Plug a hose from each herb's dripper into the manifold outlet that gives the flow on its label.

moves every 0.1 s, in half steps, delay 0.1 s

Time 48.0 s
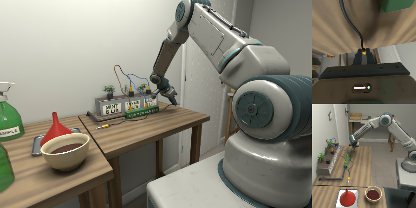C514 R534555468547580537449491585013e532456383

R489476451496530555500
R484478456496530555500
R478478460497532553500
R472476469497532553500
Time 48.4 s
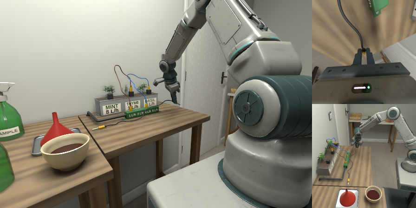C514 R531549458519594528476477594013e546445375

R463476479498530556500
R455476489498530556500
R451476498497530553500
R448478508497530553500
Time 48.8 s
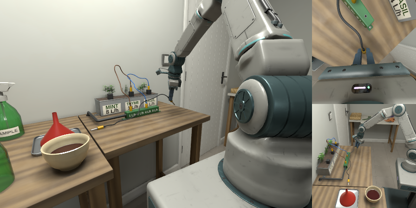C514 R523544454487596526509475596013e558440370

R445480515498530556500
R444482519499530554500
R443484523497530551500
R445490525498526548500
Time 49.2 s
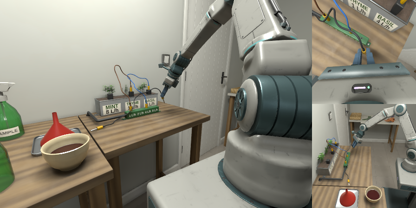C514 R511539457457585531539486591013e568442371

R451498525499522539500
R460512522500516527500
R468520516501508517500
R483518508500504508500
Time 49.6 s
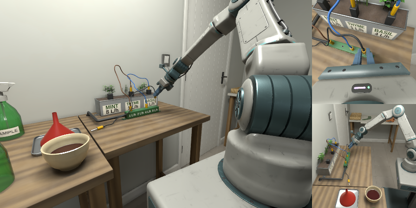C514 R501540462442572538554499584013e576449378

R497510503
R500504500
hold
hold
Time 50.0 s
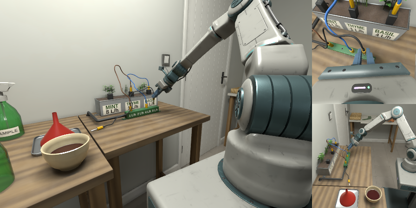C514 R500542463441571538555500584013e578452380

hold
hold
R497510497
R495518494502500501500
R497520497
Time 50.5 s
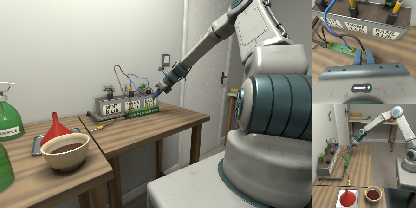C514 R500544462441571538555500584013e578452381

R500516500
R500516500
R500516500
R500510500
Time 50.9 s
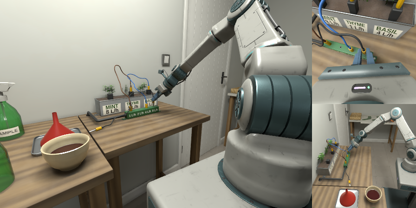C514 R499547462441571539555500584013e579455382

hold
hold
R500516500
R500532500
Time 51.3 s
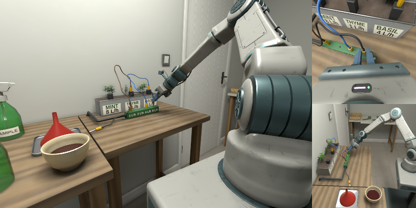C514 R499548462441571539555500584013e579456383

R500540500
R502542501
R502552501
R502544501
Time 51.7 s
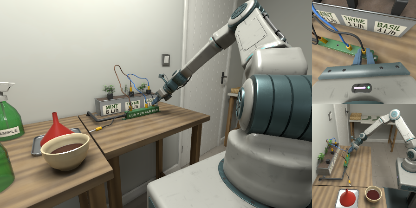C514 R499553462440569540555499584014e581460386

R502540501
hold
hold
hold
R500522500
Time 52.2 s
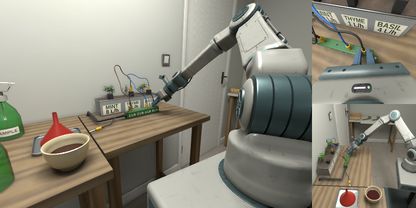C514 R499554462439568541555499584013e583462387

R500510500
R500502500
R500496500
hold
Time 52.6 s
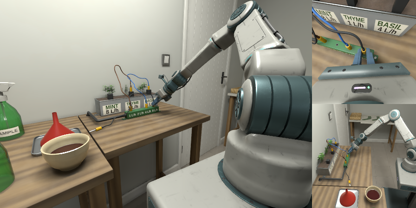C514 R499554462440570539555500584013e581460386

hold
R500496500500500500515
R505494497500500500514
R525468480498502499500
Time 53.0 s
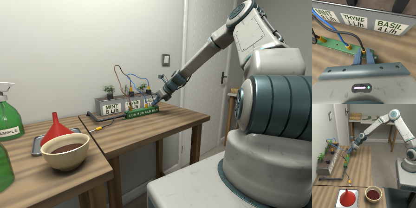C514 R499553462441571539555500584026e580459386

R543444459492506498500
R534436433476518497500
R508444415458530494500
R478462412450538492500
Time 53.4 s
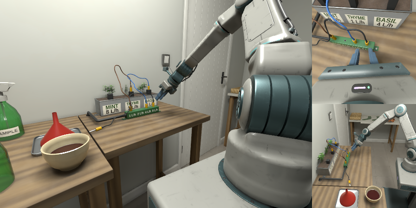C514 R506542451446576535563509577027e580447375

R459480419448540493500
R449492431448540493500
R445498438448538493500
R442504441448538491500
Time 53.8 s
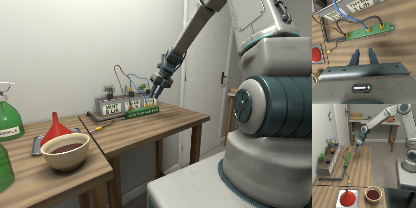C514 R497538435458589517582530548027e558435362

R443506448448538491500
R441508451448538493500
R438510455450540493500
R437512458450540493500
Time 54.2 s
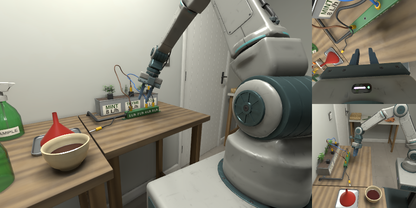C514 R484539423464593493593536509027e545436363

R435512460450538494500
R430514463450538494500
R425516463450538494500
R421520464450538494500
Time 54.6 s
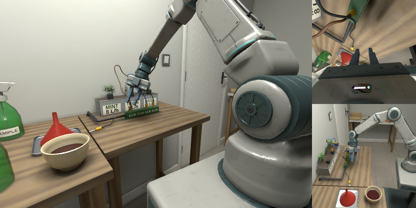C514 R469542415464588469591527469027e536443371

R418522465450538494500
R419528470456534495500
R424534474464528496500
R444538479476520497500
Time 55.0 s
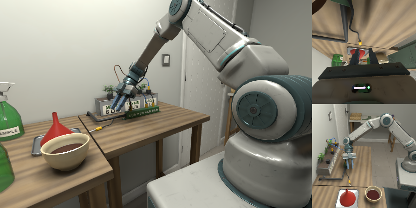C514 R450549407456574449579504438027e524458381

R467536486488510499500
R485522494496504501500
R496510499
hold
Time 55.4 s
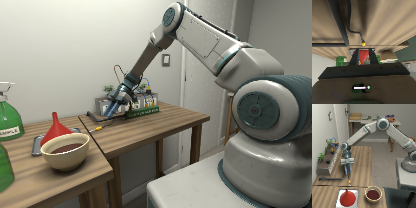C514 R445554405454571447575500434027e521462383

hold
hold
R483526480500496500500
R465550463500492500500
R467552465
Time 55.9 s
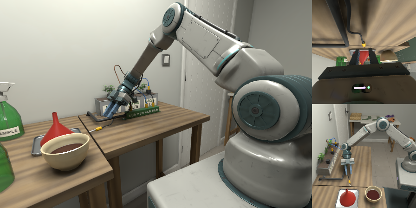C514 R444556404454571446576500435027e520463384

R481536480e489522509
R493520489
R495512494
R497506497
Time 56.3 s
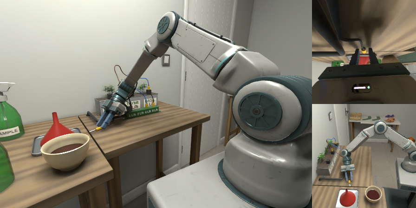C514 R439565398456571445578500437027e517468385

hold
hold
R500500500500500500473
hold
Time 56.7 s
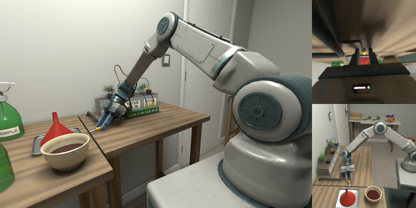C514 R439566398456571445578500437027e517468385

hold
hold
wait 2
R506460514508496500500
R510422530520490497500
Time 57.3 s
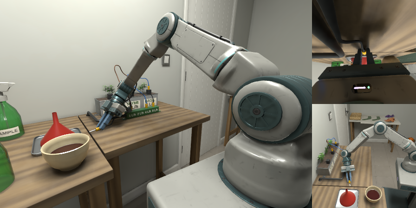C514 R439566398456571445578500437013e516468385

R509416547536482492500
R503432559549476489500
R499444566556474487500
R499450566560474488500
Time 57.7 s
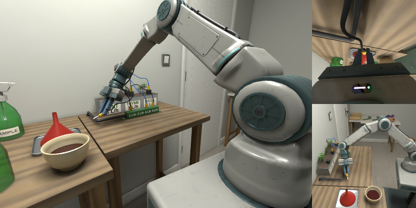C514 R440548410467587463587512451013e515456374

R496454563560472488500
R496456563560472488500
R496458563560474488500
R494456563557474490500
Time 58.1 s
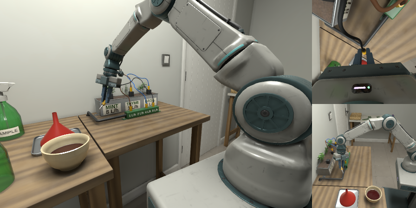C514 R440538424479598500595520478013e511450364

R493454565558472488500
R493450567560472488500
R493448567560474488500
R492446571557474490500
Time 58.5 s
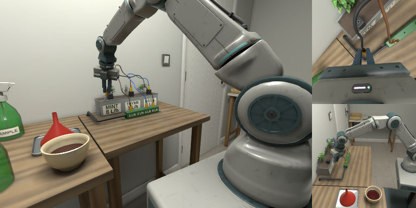C514 R438528438484591538599515507013e507447356

R489452572551476490500
R489460572544480492500
R491484560531486495500
R493506546518492497500
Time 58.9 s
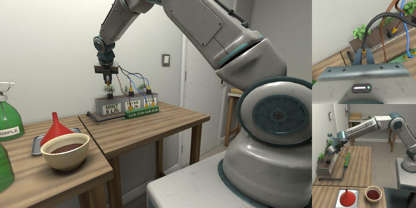C514 R436518452481576562597504525013e505447353

R495514526509496498500
R498510508
hold
hold
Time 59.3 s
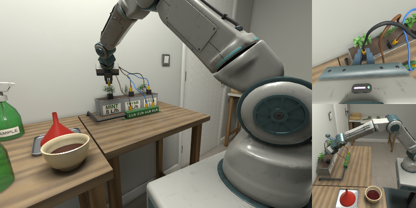C514 R435520458480571568596500529013e502450355

hold
hold
hold
R499514502498500499500
R499526502496500499500
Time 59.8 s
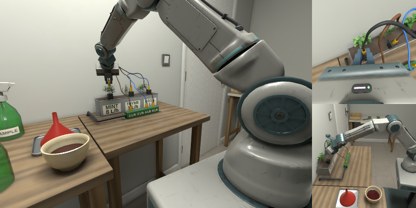C514 R435520458480571568596500529013e502450355

R499526502
R500518500
R500516500
R500516500
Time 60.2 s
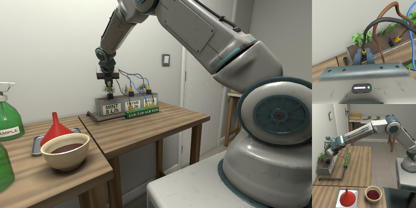C514 R435525458480572567596500529013e501452356

R500512500
hold
hold
hold
R500518500
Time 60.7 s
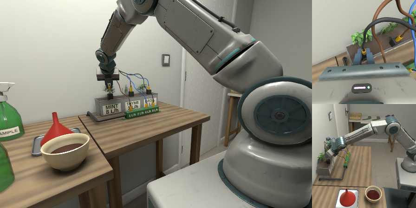C514 R435527458480572567596500529013e500453356

R500534500
R500546500
R500556500
R499556502
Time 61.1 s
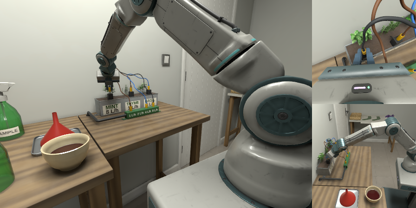C514 R435529458479570568596500529013e499454355

R499562502
R500562500
hold
hold
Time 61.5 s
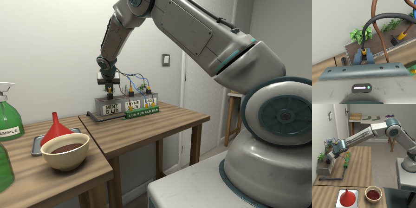C514 R435531458479569569596500529013e497455354

R499546502
hold
R499548502
R499552502
R499554502
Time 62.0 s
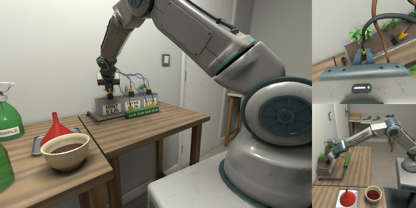C514 R435532458479569569596500529013e496455355

R499554502
R499552502
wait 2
R499532502
R499514502
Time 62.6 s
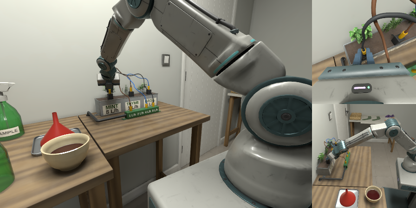C514 R435533458479569569596500529013e496455355

R499504502
R499498502
R499496502
hold
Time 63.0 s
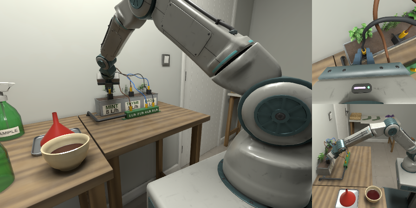C514 R435533458480572566596500529013e498455356

hold
R499498502500500500515
R501496498500500500537
R506476481
R511456455
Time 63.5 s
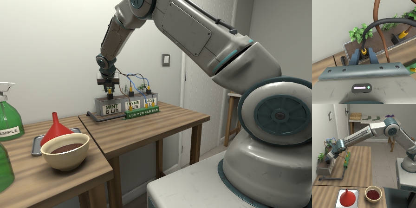C514 R435532458480572566596500529043e498454356

R509442428
R502446409
R488458399
R478472391
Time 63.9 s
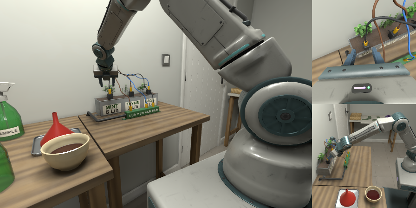C514 R436521444480572566596500529050e503444345

R470484389
R468488390
R470488397
R472488404
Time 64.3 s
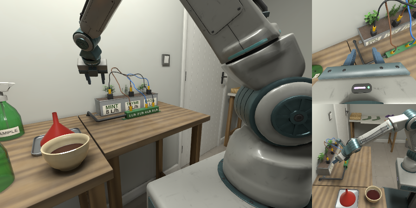C514 R430516420480572566596500529050e504438329

R478486418
R486486435
R492492464
R497498489
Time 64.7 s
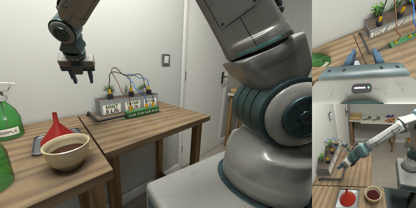C514 R425513400480572566596500529050e506436319

hold
hold
hold
hold
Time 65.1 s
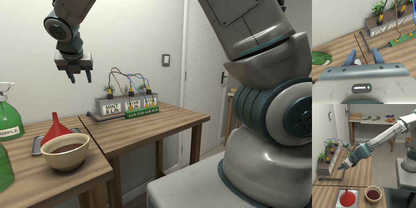C514 R425513400480572566596499529050e506436320

hold
hold
hold
hold
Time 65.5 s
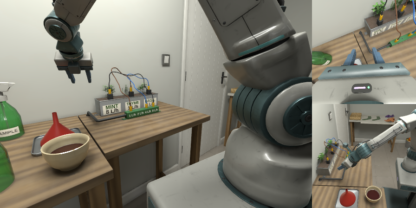C514 R425513400480572566596499529050e506436320

hold
hold
hold
hold
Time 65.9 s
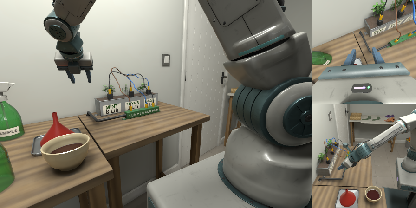C514 R425513400480572566596499529050e506436320

done
